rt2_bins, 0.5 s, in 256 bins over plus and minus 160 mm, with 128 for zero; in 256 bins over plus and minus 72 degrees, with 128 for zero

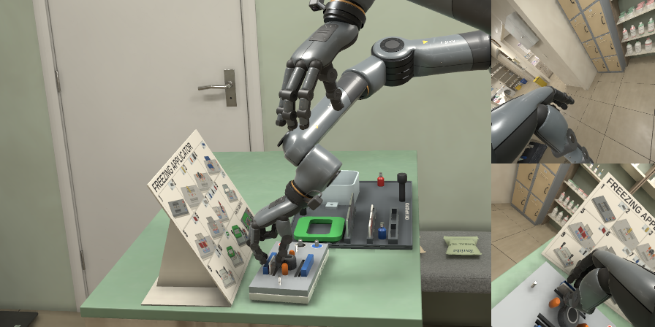R 679 -10 69, 3 -2 -100, 99 -16 3, 17, tips 17 30 124, 25 64 125, 6 64 124, -13 42 63. L 602 336 462, 0 0 -100, -71 -70 0, 96, tips 17 13 122, 29 -106 123, 6 -107 125, -18 -107 121. Camera 682 1517 748, 2 -96 -29, -100 0 -7

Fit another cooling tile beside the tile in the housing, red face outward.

0 128 127 137 128 128 128 206 128 128 128 128 128 128 128 128 128 128 128 129 128 128 128 128 128 128 0 128 128 128 128 128 128 128 128 128 128 128 128
